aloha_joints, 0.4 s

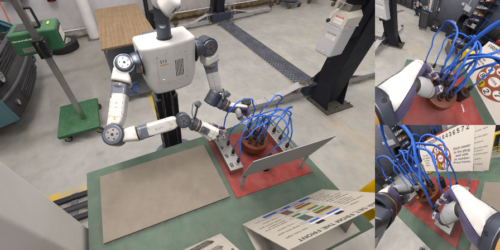R joints 52 29 -79 115 23 -38 107, 450 129 130, -16 82 -55, 98 19 0, 4, tips 15 31 124, 16 56 126, 6 45 63, -10 43 56, -22 42 51. L joints 9 12 -29 131 -49 -107 121, 493 249 158, 82 9 -56, 11 -99 1, 2, tips 16 -35 124, 17 -59 126, 6 -45 63, -10 -43 56, -22 -42 50. Torso joints 789. Base. Camera 1010 -290 902, -63 26 -73, 41 91 -4
[0.155, 0.217, -0.506, 2.278, -0.854, -1.863, 2.105, 0.02, 0.016, -0.035, 0.124, 0.017, -0.059, 0.126, 0.006, -0.045, 0.063, -0.010, -0.043, 0.056, -0.022, -0.042, 0.050, 0.907, 0.506, -1.380, 2.013, 0.396, -0.671, 1.860, 0.05, 0.015, 0.031, 0.124, 0.016, 0.056, 0.126, 0.006, 0.045, 0.063, -0.010, 0.043, 0.056, -0.022, 0.042, 0.051, 0.789, 0.000, 0.000, 0.000]

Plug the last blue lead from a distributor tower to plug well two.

[0.114, 0.218, -0.484, 2.255, -0.857, -1.804, 2.136, 0.01, 0.017, -0.047, 0.121, 0.017, -0.046, 0.122, 0.006, -0.045, 0.063, -0.010, -0.042, 0.056, -0.021, -0.042, 0.051, 0.862, 0.482, -1.387, 1.971, 0.342, -0.645, 1.860, 0.00, 0.016, 0.043, 0.121, 0.018, 0.044, 0.122, 0.006, 0.045, 0.063, -0.010, 0.043, 0.056, -0.022, 0.042, 0.051, 0.789, 0.000, 0.000, 0.000]
